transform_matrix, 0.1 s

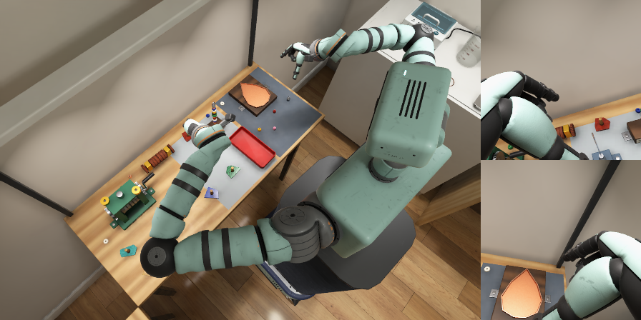R 457 -191 1121, 14 38 -91, 94 -34 0, 60, tips 13 -11 103, 13 88 104, 5 36 62. L 457 190 1121, 14 -38 -91, -94 -34 0, 60, tips 13 10 103, 13 -88 104, 5 -37 63. Base. Camera 43 440 1970, 28 -29 -91, -67 -74 3
right matrix: 0.312 0.940 0.138 0.457 0.859 -0.341 0.383 -0.191 0.407 -0.001 -0.913 1.121; gripper: 0.060; thumb: 0.013 -0.011 0.103; index: 0.013 0.088 0.104; middle: 0.005 0.036 0.062
left matrix: 0.308 -0.941 0.141 0.457 -0.860 -0.339 -0.382 0.190 0.407 -0.003 -0.913 1.121; gripper: 0.060; thumb: 0.013 0.010 0.103; index: 0.013 -0.088 0.104; middle: 0.005 -0.037 0.063
base: 0.000 0.000 0.000

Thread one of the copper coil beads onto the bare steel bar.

right matrix: 0.312 0.940 0.139 0.457 0.858 -0.341 0.383 -0.191 0.407 0.000 -0.913 1.121; thumb: 0.013 -0.010 0.103; index: 0.013 0.089 0.104; middle: 0.005 0.036 0.063
left matrix: 0.308 -0.941 0.141 0.457 -0.860 -0.339 -0.381 0.191 0.407 -0.004 -0.914 1.121; index: 0.013 -0.089 0.104; middle: 0.005 -0.036 0.062
base: 0.043 0.004 0.030
